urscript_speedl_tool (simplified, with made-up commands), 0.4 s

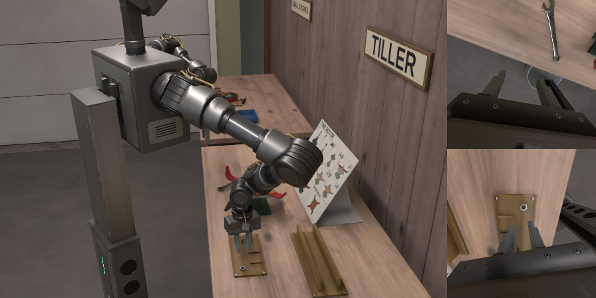R 29 908 1187, 0 100 0, -95 0 -32, 27. L -110 789 1839, 0 100 0, 22 0 -98, 64. Base. Camera 1808, -2 42 91, 100 4 0

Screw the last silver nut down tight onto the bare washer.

right: speedl(in_tool([0.048, 0.028, 0.075, 0.00, 0.00, 0.00]), a=5)
right: rq_move(192)
left: speedl(in_tool([0.000, 0.000, 0.000, 0.00, 0.00, 0.00]), a=5)
left: rq_move(106)
set_base([0.000, 0.000, 0.000])
